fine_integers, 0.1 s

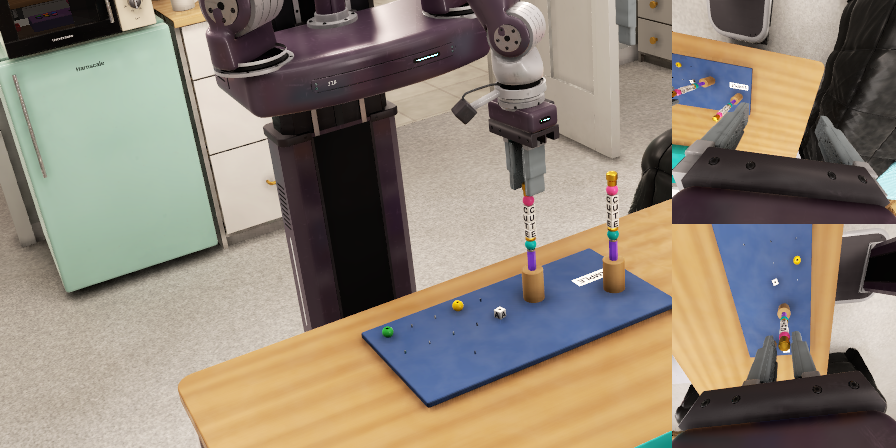R 411 80 203, 0 0 -100, -100 -10 0, 24. L 343 364 350, 0 0 -100, 0 100 0, 94. Base. Camera 1473 -590 778, -85 30 -43, 39 91 -15
41060,7958,20300,-23251,21043,-3,2369,34327,36436,34973,0,-31394,19,9400,0,0,0

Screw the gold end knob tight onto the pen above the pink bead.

40950,7958,20309,-27659,14797,-109,2369,34332,36442,34971,0,-31388,7,9400,-5,3,1
